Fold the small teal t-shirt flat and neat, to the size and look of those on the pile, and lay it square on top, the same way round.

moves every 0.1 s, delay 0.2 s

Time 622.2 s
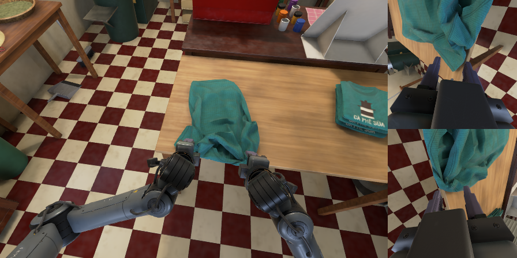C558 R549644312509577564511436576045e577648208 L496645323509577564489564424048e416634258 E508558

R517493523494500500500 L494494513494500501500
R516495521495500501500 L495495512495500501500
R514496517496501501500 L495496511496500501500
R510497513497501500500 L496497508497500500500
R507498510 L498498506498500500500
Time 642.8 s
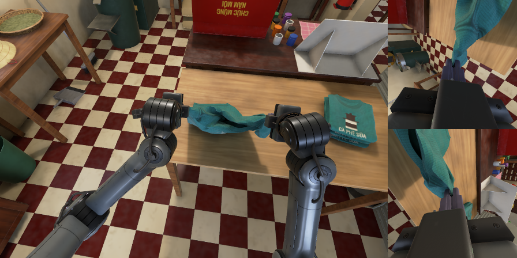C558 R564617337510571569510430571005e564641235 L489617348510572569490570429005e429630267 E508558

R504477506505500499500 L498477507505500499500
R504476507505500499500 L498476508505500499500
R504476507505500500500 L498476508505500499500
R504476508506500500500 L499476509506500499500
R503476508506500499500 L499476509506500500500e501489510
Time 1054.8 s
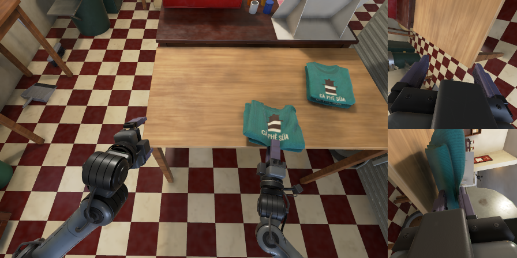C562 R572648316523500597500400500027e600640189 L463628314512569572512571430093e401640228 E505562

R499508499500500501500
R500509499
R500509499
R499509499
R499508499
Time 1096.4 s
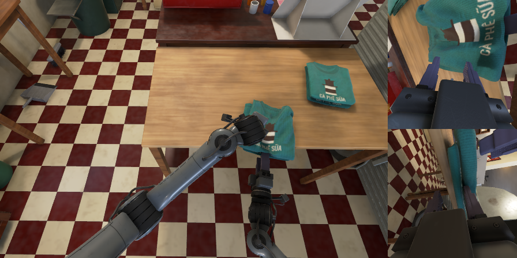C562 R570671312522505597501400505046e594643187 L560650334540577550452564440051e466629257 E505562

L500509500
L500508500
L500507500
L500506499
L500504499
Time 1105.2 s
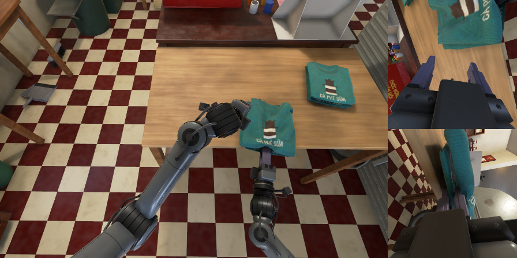C562 R571664318522501597500400501013e594643190 L542632335543573553455568443070e462634253 E505562

R499500501501500500500 Le494492514
R500500500 Le493491515
R501498500 L494496501500500500504e494494511
R501495500 L481490502500500499500e500500499
R500494500 L473487503501500499507e508506489
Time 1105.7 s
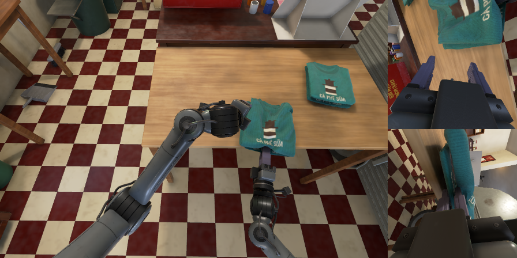C562 R571664318522500597500400500013e594643190 L541631336543573554455569443070e458630261 E505562

R499494500 L473487502e514506486
R500495500 L480490502e512501493
L491495501e499495507
L498499501500500500500e488492517
Le482489522
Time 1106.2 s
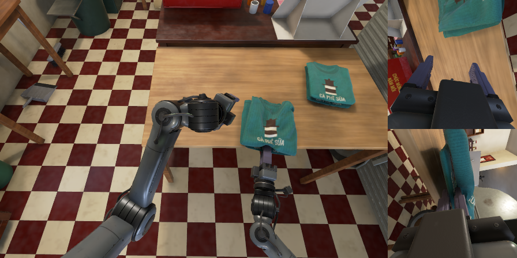C562 R571662318522500597500400500013e595642190 L530626336544571555456570444077e461631258 E505562

Le479487523
Le476485524
Le473482524
Le472480523
Le473477522
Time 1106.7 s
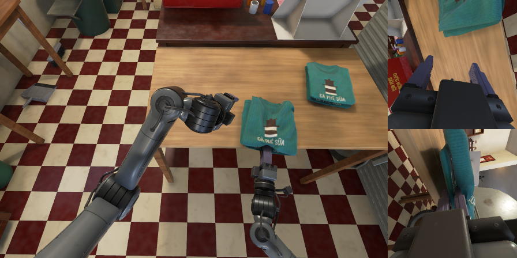C562 R571662318522500597500400500013e595642190 L530626337543571555456570444077e448623271 E505562

Le474475522
Le475472521
Le477470519
Le480468517
Le482466516
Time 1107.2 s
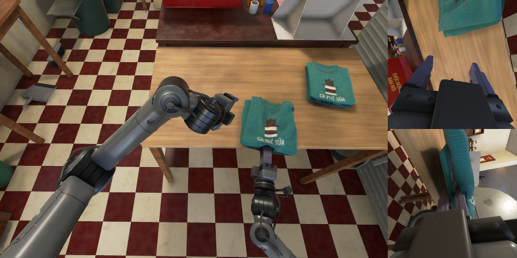C562 R571662318522500597500400500013e595642190 L530626337543571555456570444077e434608282 E505562

L500499500500501500503e483464515
R500498500 L495497501e483469511
R500495500 L487494502500500499500e482481504
R500495500 L485493501
R500496500 L488495500
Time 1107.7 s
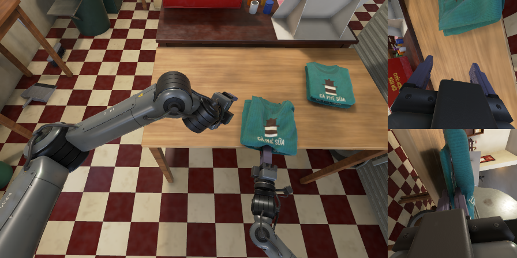C562 R571661318522500597500400500013e595642190 L527625337544571555456570444080e424592288 E505562

L493497500
hold
hold
hold
R500499500
R500498500
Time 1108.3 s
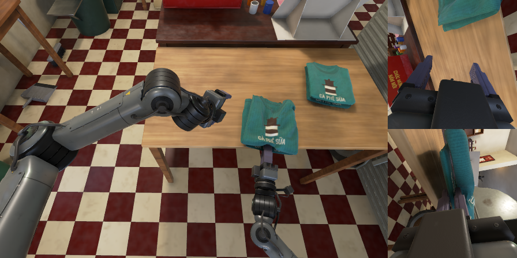C562 R571660318522500597500400500013e596642190 L523623337544571555456570444080e421591288 E505562

R500497500
R501497500e504499503
R502496501
R502495502 L500499501
R502494502
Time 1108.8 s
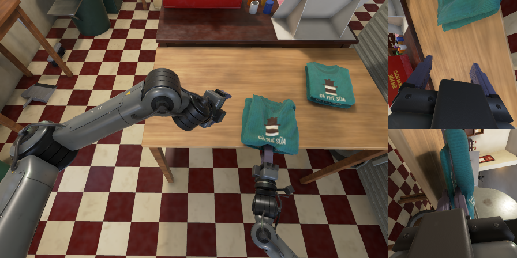C562 R571659318522500597500400500013e597642191 L523623337544571555456570444080e421591288 E505562

R502494502
R504494502
R505494502
R505493503
R505493504
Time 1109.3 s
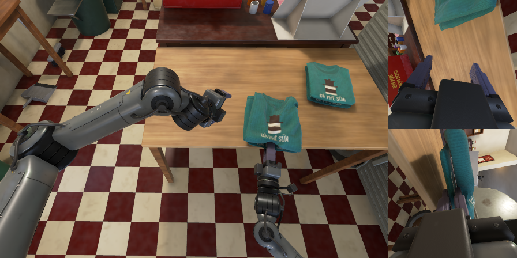C562 R573656319522500597500400500013e599641191 L523623337544571555456570444080e421591288 E505562

R506493504 L500500500
R507493505
R509493505
R509493505
R509495506
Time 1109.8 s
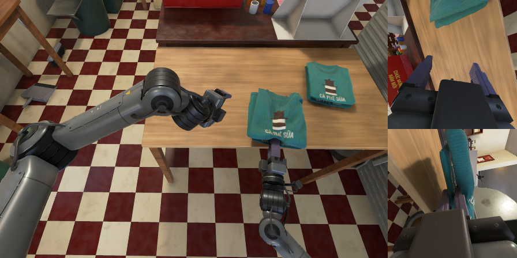C562 R577652321522500597500400500013e602639192 L523623337544571555456570444080e421591288 E505562

R509496506
R511496507
R512495507
R513496508
R514497509
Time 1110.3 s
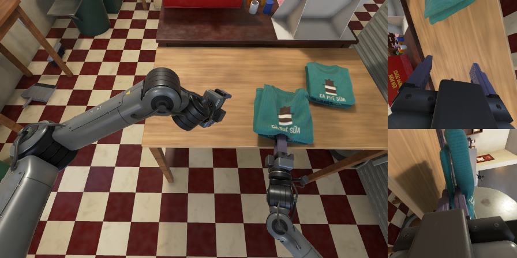C562 R582650325522500597500400500013e605637194 L523623337544571555456570444080e421591288 E505562

R516497510
R518497511
R520497512
R520496513500501500500
R521497513
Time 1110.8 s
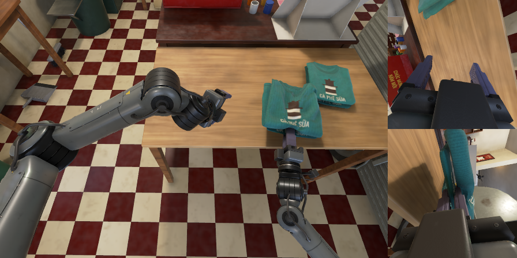C562 R592648331522500597500400500013e609635197 L523623337544571555456570444080e421591288 E505562

R522497514
R523497514
R522498514
R522498514500500500500
R522498514
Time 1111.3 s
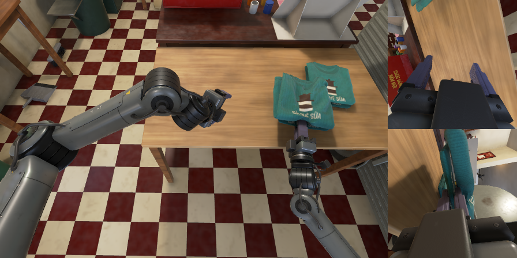C562 R604647339523501597500400501013e613632202 L523623337544571555456570444080e421591288 E505562

R522498514
R522499513
R521498513
R519499512
R518499511500500500500
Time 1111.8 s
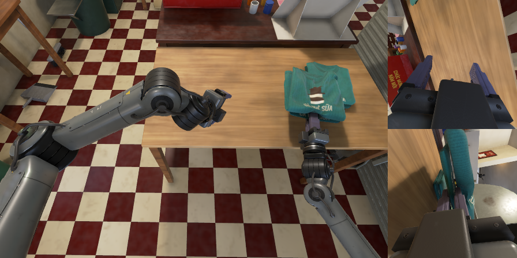C562 R616646346523501597501400501013e616629207 L523623337544571555456570444080e421591288 E505562

R518500511
R518499511500500500500
R517500511499500500500
R517500511
R517501510
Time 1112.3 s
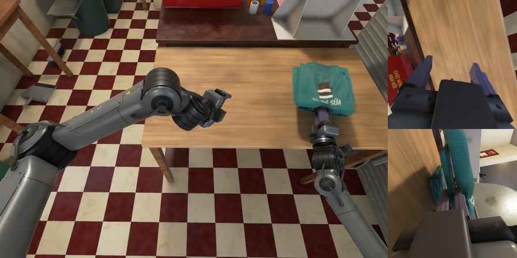C562 R626646352523503597501400502013e617627212 L523623337544571555456570444080e421591288 E505562

R517500510500500500500
R516500511
R516501511499501500500
R516501510
R516501509500500500500
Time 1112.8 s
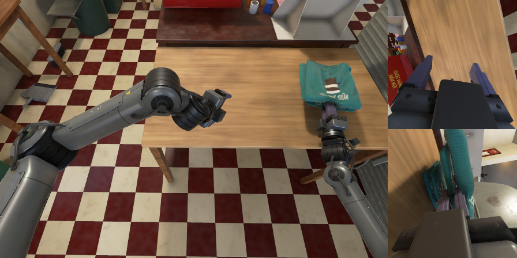C562 R635647358523504597501400504013e618625218 L523623337544571555456570444080e421591288 E505562

R516501509500500500500
R515501509
R514501509500500500500
R512501508
R511501507500500500500
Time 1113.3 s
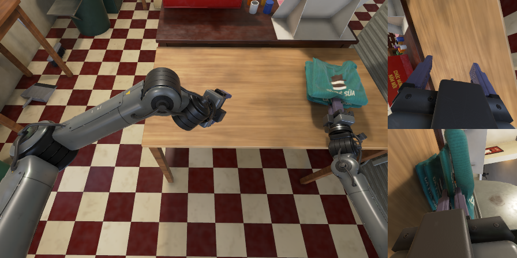C562 R644648364523505597501400505013e617623224 L523623337544571555456570444080e421591288 E505562

R510501506499500500500
R509501506
R508501505
R507500504
R506501503
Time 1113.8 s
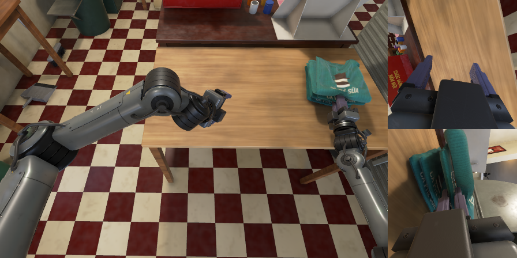C562 R649649367523506597502400506013e616621229 L523623337544571555456570444080e421591288 E505562

R505500503
R504500503
R503500502
hold
hold
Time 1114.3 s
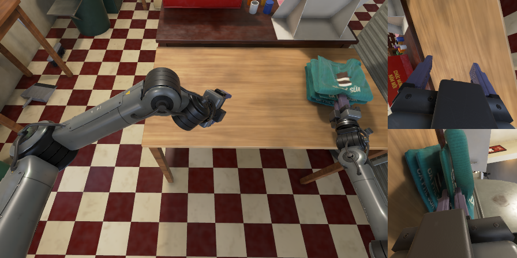C562 R651649369523507597502400506013e616621231 L523623337544571555456570444080e421591288 E505562

R501500500
hold
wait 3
R500499500500500500500
R500500500
R501501500
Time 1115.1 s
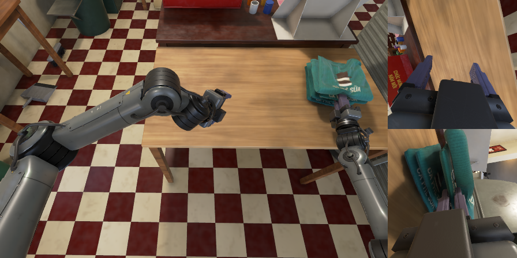C562 R652649369523507597502400507013e616621232 L523623337544571555456570444080e421591288 E505562

R500502501
R500502501
R500502500
R500502500500500500500
R500502500
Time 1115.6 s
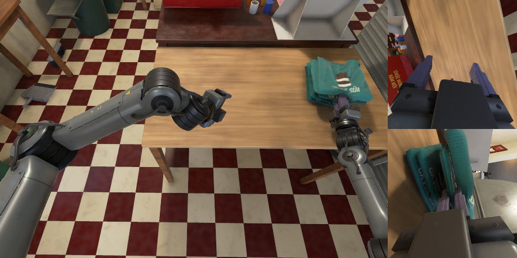C562 R652651369523507597502400507013e615621232 L523623337544571555456570444080e421591288 E505562

R500502500
R500502500
R501502500
R501502500500500500500
R500503500
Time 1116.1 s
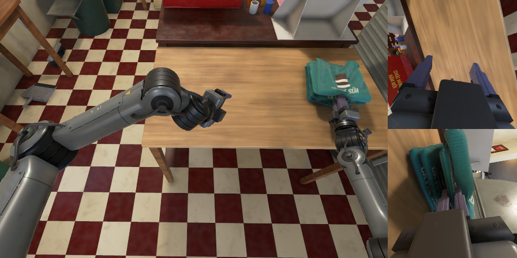C562 R652652369523508597502400507013e615621233 L523623337544571555456570444080e421591288 E505562

R500502500
R500502500
R500502500
R500502500499500500500
R500502500498500500510
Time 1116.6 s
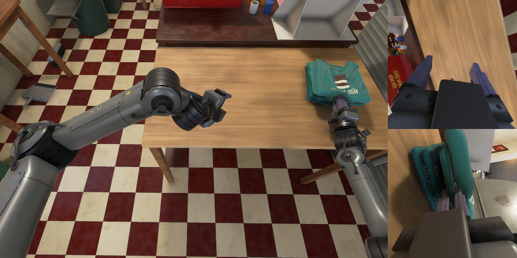C562 R652653369523507597502400507013e614621233 L523623337544571555456570444080e421591288 E505562

R500502500499500501504
R500502500499500501500
R500502500
R501500500499500500497
hold
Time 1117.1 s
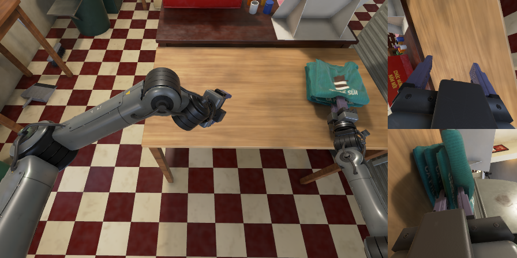C562 R652654369523508597502400508023e614621233 L523623337544571555456570444080e421591288 E505562

R500499501499500500505
hold
R500500500500500500500
hold
R500500500500500500504
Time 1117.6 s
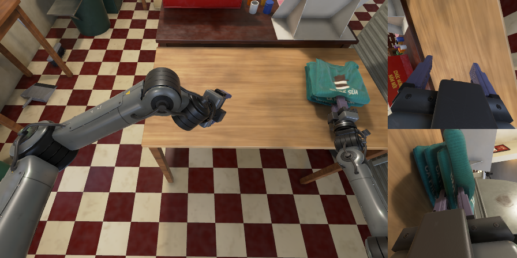C562 R652654369523509597502400509022e614621233 L523623337544571555456570444080e421591288 E505562

hold
R500500500500500500504
hold
R500500500500500500504
hold
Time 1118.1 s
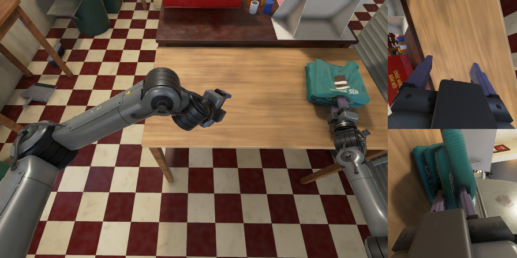C562 R652654369523509597502400508031e614621233 L523623337544571555456570444080e421591288 E505562

R500500500500500500503
hold
R500501500500500500504
hold
R500500500500500500504
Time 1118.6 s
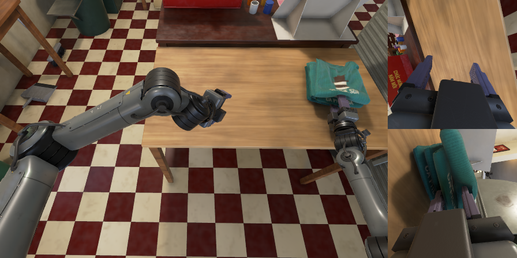C562 R652654369523509597502400509042e614621233 L523623337544571555456570444080e421591288 E505562

hold
R500500500500500500504
hold
R500500500500500500504
hold
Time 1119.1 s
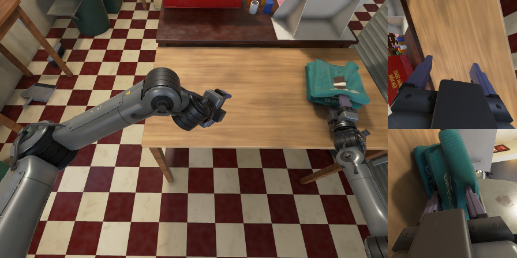C562 R652654369523509597502400508050e614621233 L523623337544571555456570444080e421591288 E505562

R500500500500500500503
hold
hold
hold
R500501500500500500503
hold
